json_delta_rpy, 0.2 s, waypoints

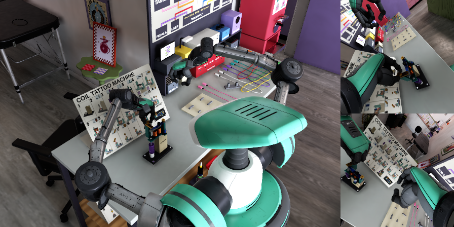R 472 -260 1198, -1 0 -100, 98 18 -1, 7, tips 17 31 106, 18 63 108, 7 44 74, -10 40 66, -22 39 60. L 486 -74 1104, -3 -4 -100, -11 99 -4, 0, tips 7 -38 124, 24 -55 125, 6 -44 72, -9 -40 65, -22 -39 58. Base. Camera -223 566 1950, 51 -56 -65, -74 -67 0

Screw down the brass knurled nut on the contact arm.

{"right": {"position": {"x": 0.2, "y": 0.0, "z": -0.1}, "thumb": {"thumb_x": 0.1, "thumb_y": -0.2, "thumb_z": 0.0}, "index": {"index_x": 0.0, "index_y": 0.0, "index_z": -0.1}, "middle": {"middle_x": 0.0, "middle_y": 0.0, "middle_z": 0.1}, "ring": {"ring_x": -0.1, "ring_y": 0.7, "ring_z": -0.9}, "little": {"little_x": 0.3, "little_y": 0.0, "little_z": 0.1}}, "left": {"position": {"x": 0.7, "y": -0.3, "z": -0.3}, "thumb": {"thumb_x": -4.5, "thumb_y": 1.7, "thumb_z": 0.1}, "index": {"index_x": 4.1, "index_y": -1.6, "index_z": 0.0}, "middle": {"middle_x": 0.0, "middle_y": 0.0, "middle_z": 0.1}, "ring": {"ring_x": 0.0, "ring_y": 0.0, "ring_z": -0.8}, "little": {"little_x": 0.2, "little_y": 0.0, "little_z": 0.1}}, "base": {"forward": 0.1, "left": 0.0, "turn_left": 0.0}}
